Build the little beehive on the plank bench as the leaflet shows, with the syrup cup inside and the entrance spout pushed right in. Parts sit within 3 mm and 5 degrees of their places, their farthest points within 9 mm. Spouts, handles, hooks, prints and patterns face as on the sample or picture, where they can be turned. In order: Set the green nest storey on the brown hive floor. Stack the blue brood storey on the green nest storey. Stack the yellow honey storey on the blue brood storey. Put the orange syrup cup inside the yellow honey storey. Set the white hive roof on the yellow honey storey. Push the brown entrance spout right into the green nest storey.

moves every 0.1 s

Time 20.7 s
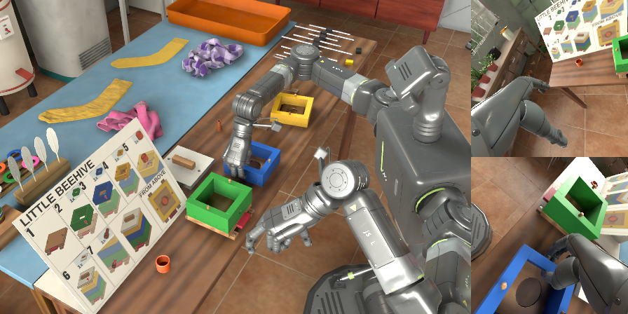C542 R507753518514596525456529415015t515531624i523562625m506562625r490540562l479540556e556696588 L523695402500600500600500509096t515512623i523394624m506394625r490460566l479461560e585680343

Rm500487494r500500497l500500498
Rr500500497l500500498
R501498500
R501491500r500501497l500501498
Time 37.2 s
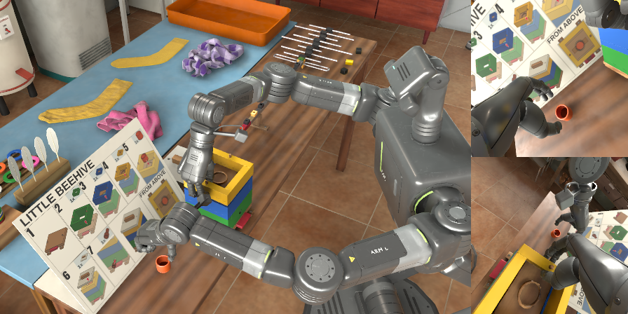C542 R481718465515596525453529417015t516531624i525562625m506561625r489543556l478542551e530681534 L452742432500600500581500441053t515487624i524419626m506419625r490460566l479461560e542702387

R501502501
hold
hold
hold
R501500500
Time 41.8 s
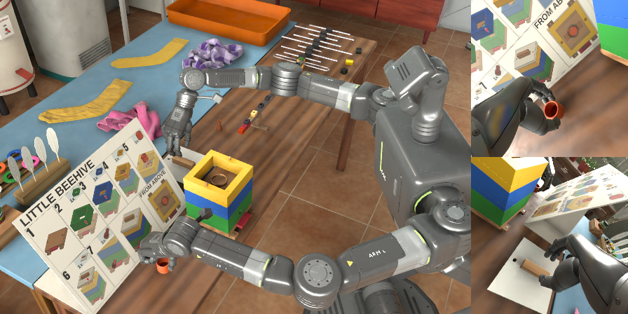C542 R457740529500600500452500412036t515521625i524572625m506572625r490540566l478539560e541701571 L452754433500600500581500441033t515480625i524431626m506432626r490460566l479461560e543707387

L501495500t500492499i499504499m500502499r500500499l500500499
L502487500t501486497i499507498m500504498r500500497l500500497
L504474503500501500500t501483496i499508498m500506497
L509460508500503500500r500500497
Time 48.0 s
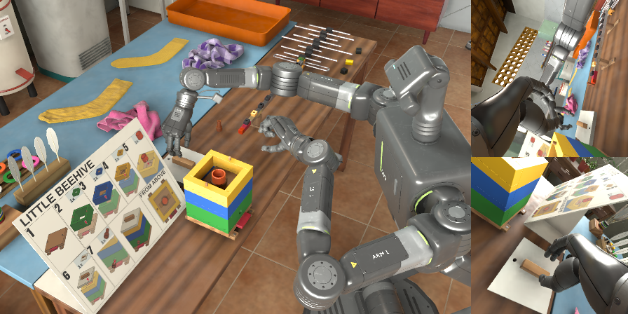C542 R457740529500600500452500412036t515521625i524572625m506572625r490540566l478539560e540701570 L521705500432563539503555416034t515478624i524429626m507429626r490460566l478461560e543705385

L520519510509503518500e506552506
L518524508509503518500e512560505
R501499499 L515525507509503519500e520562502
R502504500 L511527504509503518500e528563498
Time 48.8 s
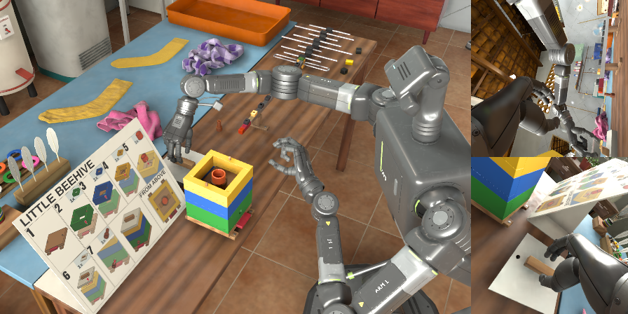C542 R458748529500600500452501412033t515523625i524570625m506571625r490540566l478539560e541705571 L529725505418513555465566433034t515478624i524429626m507429626r490460566l478461560e564752386

R501515499t500506500i500495500 L503529500507502514500
R501511499t500506500i500495500m500495500 L502527500504502510500
R502507499t500505500i500495500m500495500 L501523500
Rt500505500i500495500m500495500 L501514499501500502500
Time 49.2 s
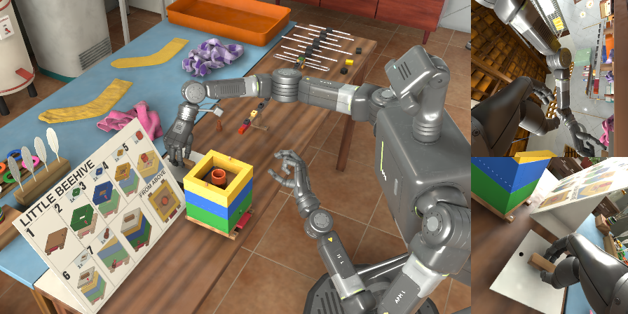C542 R458752529500600500452500412020t515530625i524564626m506565625r490540566l478539560e541707570 L530735506418501557456564437034t515478624i524429626m507429626r490460566l478461560e590772395

Ri500497500m500495500
Rt500505498i499498499m500499499
Rt502517494i498493497m500494497r500500498l501501498
Rt503528489i498487496m500489495r500500497
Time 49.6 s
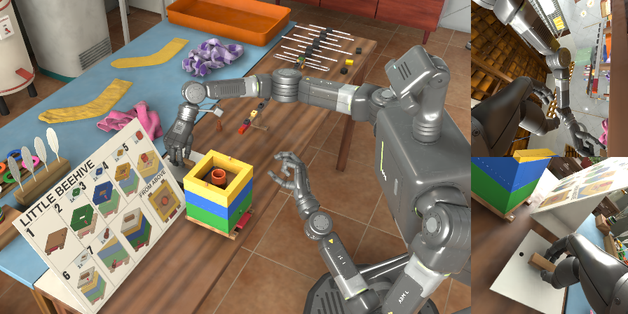C542 R458752529500600500452500412017t515531624i523563625m506563625r490540565l479539559e541707571 L530736505418500557457565437034t515478624i524429626m507429626r490460566l478461560e594774397

Rt504531487i498485495m499486494l501501497
Rr500500497
R501496499i498485494r500500497l501500498e499495500
R501488499l500500498
R500475499500501500500m500487494r500500497l500500498
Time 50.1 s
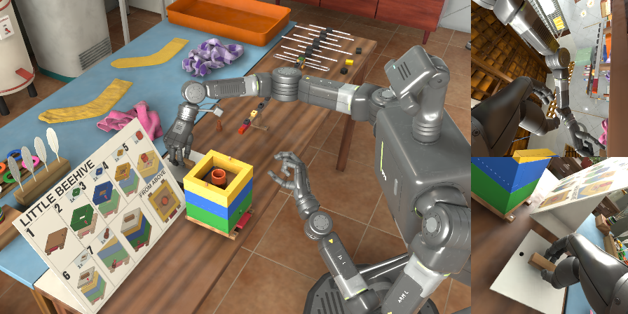C542 R458751530500600500452501412016t515532624i524563625m505563625r490540561l479540555e541706571 L530736505418500557457565437034t515478624i524429626m507429626r490460566l478461560e594774397

R501460499500505500500
R501452499500510500500i497485495r500501497l500501498
R502451499500515501500
R501455499500518500500
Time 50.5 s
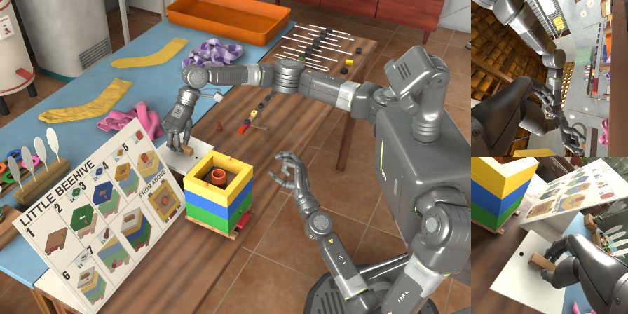C542 R458735529500600500442500419016t515532624i524563625m506563625r490541558l478541553e542699573 L530736505418500557456565437034t515478624i524429626m507429626r490460566l478461560e594774397

R501458499500520500500r500501498l500501498e507478507
R501458498500520500500e505476504
R502458497500520500500
R504459495500520500500t503529488i498484494r500502499
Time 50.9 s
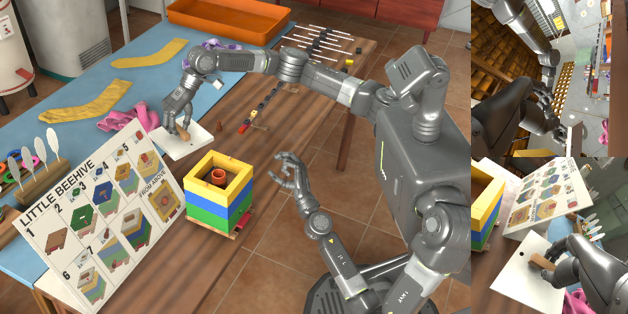C542 R458719529500600500422500438016t515532624i524563625m506563625r490542556l478542551e544690575 L530736505418500557457565437034t515478624i524429626m507429626r490460566l478461560e594774397

R505459492500520500500
R507460489500520500500
R509462485500520500500
R512466481500520500500e500476492
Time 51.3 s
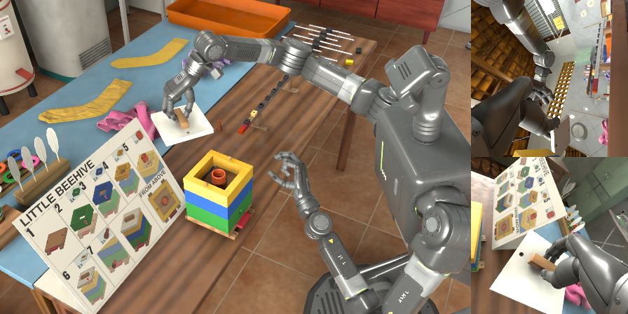C542 R460704526500600500408500462016t515532624i524563625m506563625r490543556l478542551e545682573 L530736505418500557457565437034t515478624i524429626m507429626r490460566l478461560e594774398

R515470476500520500500
R518475471500520500500
R520481468500520500500
R520488466501520500500
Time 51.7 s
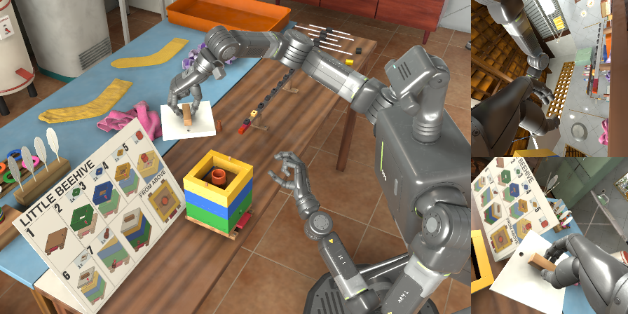C542 R466694515500600500401500488016t515532624i524563625m506563625r490543556l478542551e544674569 L530736505418500557456565437034t515478624i524429626m507429626r490460566l478461560e594774397

R520494466501520500500
R521498465500520500500
R522501465499520500500e493486476
R522502465500520500500e493486473
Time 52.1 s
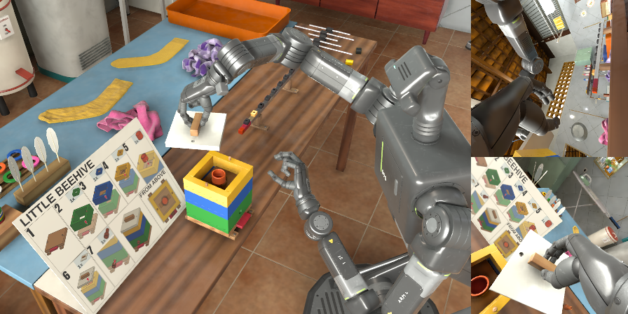C542 R474693502500600500401500516016t515532624i524563625m506563625r490543556l478542551e541668561 L530736505418500557457565437034t515478624i524429626m507429626r490460566l478461560e594774397

R521502465500520500500e492486468
R521503464500520500500
R522504463500519500500
R522507465500516499500e496487465
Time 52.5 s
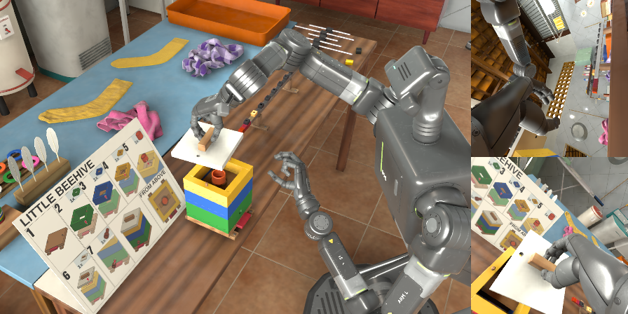C542 R483695488499600500409499542016t515532624i524563625m506563625r490543556l478542551e538664548 L530736505418500557457565437034t515478624i524429626m507429626r490460566l478461560e593774397

R519511470500510499500e500486472
R514513478500505500500e502488482 Le500500500
R508514489e501495492
R503510496e501497497
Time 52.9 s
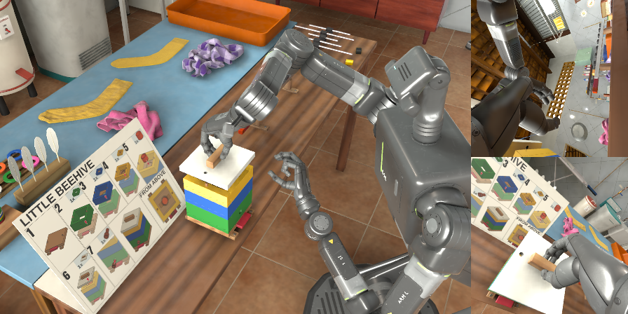C542 R488701478500600500414500551016t515532624i524563625m506563625r490543556l478542551e539659539 L530736505418500557456565437034t515478624i524429626m507429626r490460566l478461560e594774397

Re500500500
R501500500
R501498500
hold
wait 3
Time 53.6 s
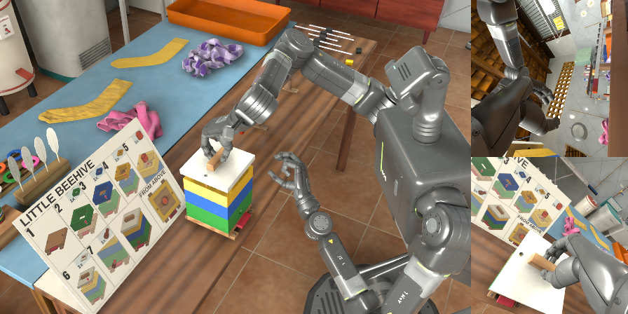C542 R488702478500600500414500550016t515532624i524563625m506563625r490543556l478542551e539659540 L530736505418500557457565437034t515478624i524429626m507429626r490460566l478461560e593774397

R501498501
hold
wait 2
R501500499500501500500
R501501499
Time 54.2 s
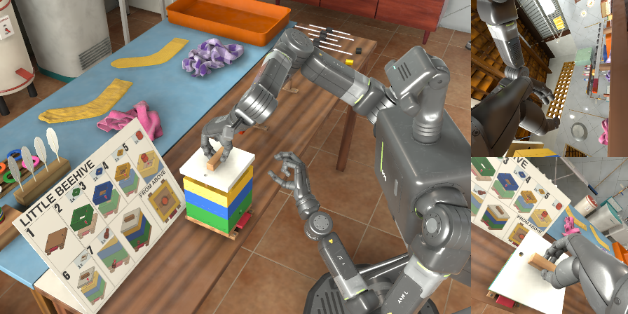C542 R488703479500600500414500551016t515532624i524563625m506563625r490543556l478542551e539660540 L530736505418500557457565437034t515478624i524429626m507429626r490460566l478461560e593774397

R502503499
R502504500
R502505500
R501505500
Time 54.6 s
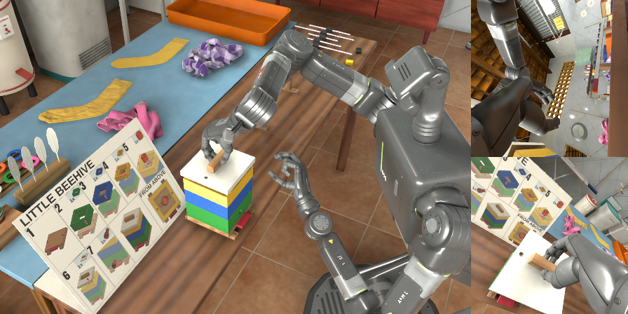C542 R488705479500600500414500551016t515532624i524563625m506563625r490543556l478542551e538661540 L530736505418500557457565437034t515478624i524429626m507429626r490460566l478461560e593774397

R501504499
R501503500
hold
R501500500
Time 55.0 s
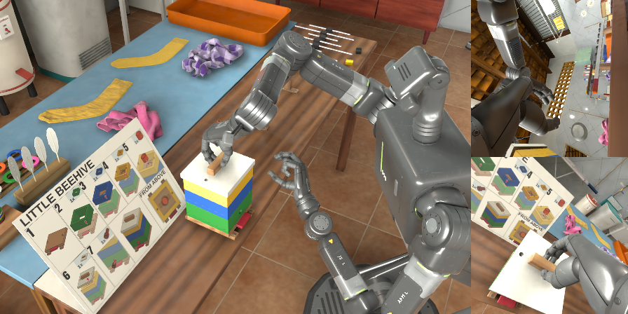C542 R488707479500600500414500551016t515532624i524563625m506563625r490543556l478542551e538661540 L530736505418500557457565437034t515478624i524429626m507429626r490460566l478461560e593774397

hold
hold
hold
R501500500
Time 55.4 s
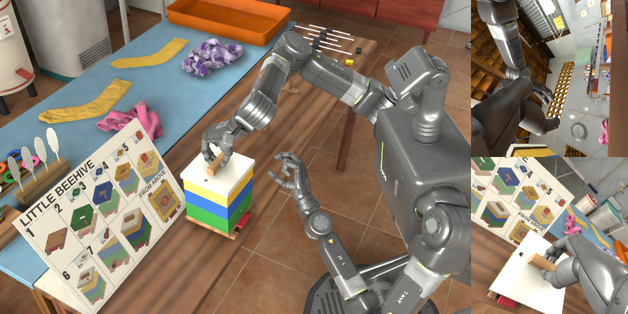C542 R488707479500600500414500551016t515532624i524563625m506563625r490543556l478542551e538662540 L530736505418500557457565437034t515478624i524429626m507429626r490460566l478461560e593774397

R501502500500500501500t502522492i498488496m500490496
Rt501508498i499496499m500496499
Rt501500500i500501500m500501500
R501497500t501499500i500502500
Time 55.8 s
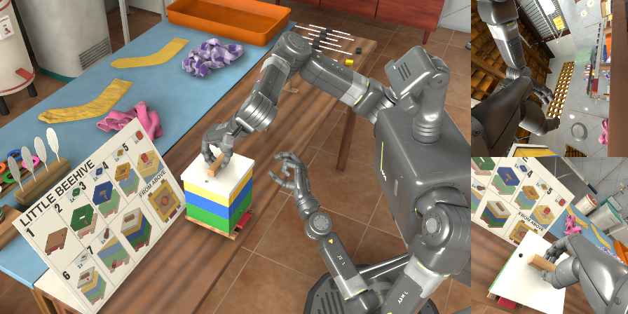C542 R488708479499600500414499551018t514531624i524563625m506564625r490543556l478542551e537662540 L530736505418500557457565437034t515478624i524429626m507429626r490460566l478461560e593774397

R501495500t501499500i500502500m500502500
R501487500t500498500i500503500m500502500
R502479502500500499500m500502500
R502475512500499499500e508489509
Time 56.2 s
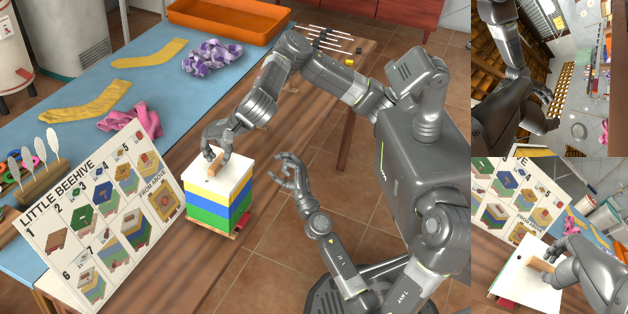C542 R488704479500600500414500551023t515528624i524566625m506566625r490543556l478542551e538660540 L530736505418500557457565437034t515478624i524429626m507429626r490460566l478461560e593774397

R501477526500497500500t500498500r500498504l501498502e510491522
R500486542500493500500l501497503e513498541
R500498553500489500500r500498507l500499504e516507554
R499507558500487500500r500500504l500499503
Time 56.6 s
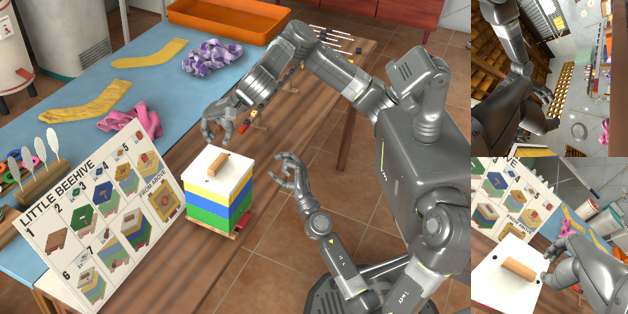C542 R488698493500600500410500544025t515527624i524567625m506567625r490541560l478539554e543659554 L530736505418500557457565437034t515478624i524429626m507429626r490460566l478461560e594774397

R499511559500486500500r500500503
R500514557500486500500r500500502l501500502
R500516555500486500500r500500502l501500502
R500516555500486500500r500500502e531525547
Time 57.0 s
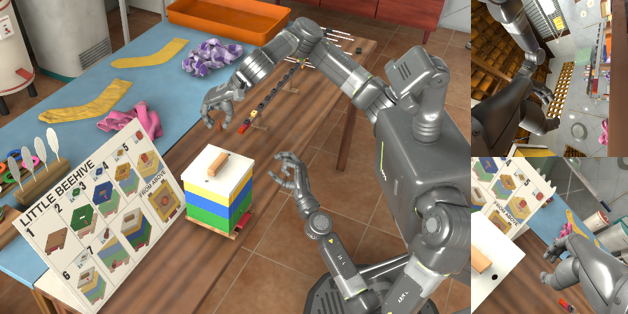C542 R487704517500600500403500525025t515527624i524567625m506567625r490541564l479539557e552669577 L530736506418500557456565437034t515478624i524429626m507429626r490460566l478461560e593774397

R499517555500486500500r500500502l500500502e534524543
R500516555500486500500l500500502
R500517555501485500500r500499501
R500517555501485500500
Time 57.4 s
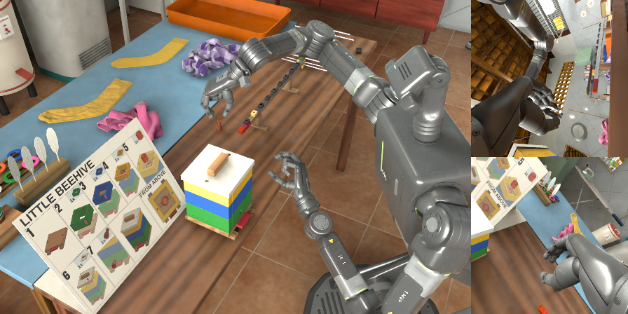C542 R487711539500600500400500505025t515527624i524567625m506567625r490541566l479539559e566679593 L530736505418500557456565437034t515478624i524429626m507429626r490460566l478461560e594774397

R499517556500486500500
R499519555500486500500
R499521554500486501500
R500526551500485501500
